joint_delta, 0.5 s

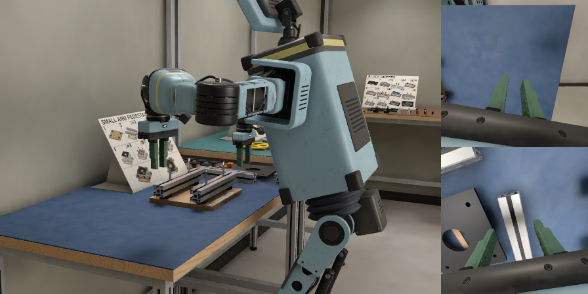R joints 105 69 -110 130 -106 74 -113, 343 -304 84, 0 -1 -100, 5 100 -1, 62. L joints 114 94 -92 134 92 -93 26, 302 414 212, 0 0 -100, 23 97 0, 22. Torso joints 467. Base. Camera -474 1698 525, 41 -89 -17, -91 -42 1

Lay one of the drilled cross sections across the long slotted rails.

R473443477401491447471500 L499500499500499500500500 B500500500
